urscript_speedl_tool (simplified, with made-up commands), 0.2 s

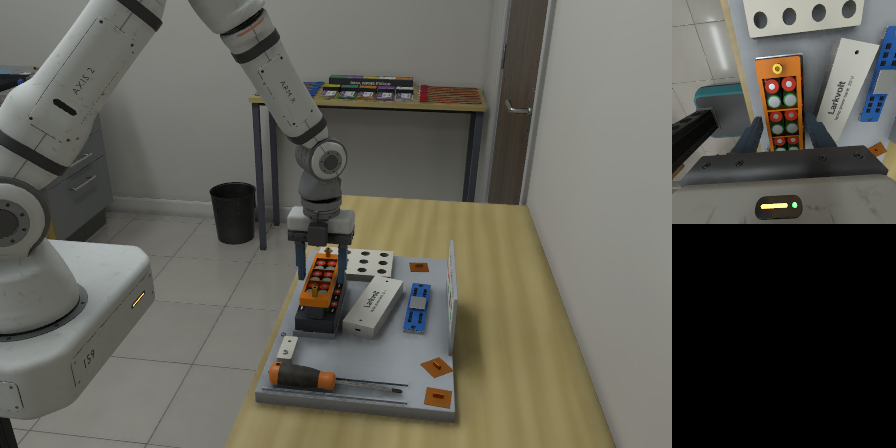R -24 540 943, 0 100 0, 99 0 -15, 61. Base. Camera 1440, 0 42 91, 100 0 0

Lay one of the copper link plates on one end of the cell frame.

speedl(in_tool([-0.011, 0.012, -0.079, 0.01, 0.00, -0.09]), a=5)
rq_move(113)
set_base([0.000, 0.000, 0.00])
